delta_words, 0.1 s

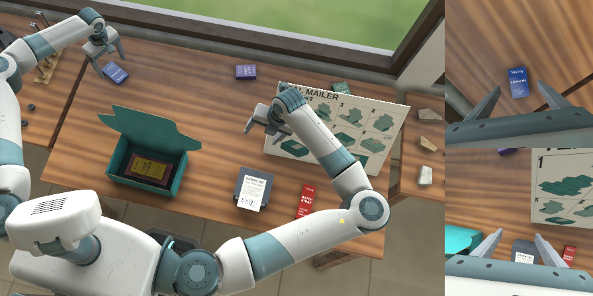R 124 1191 520, -20 98 6, 93 21 -29, 89. L -435 1305 867, 0 100 0, -67 0 -74, 102. Base. Camera 1368, 0 93 37, 100 0 0

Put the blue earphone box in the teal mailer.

R right 0 L down 25 tipaway 0 B500500500
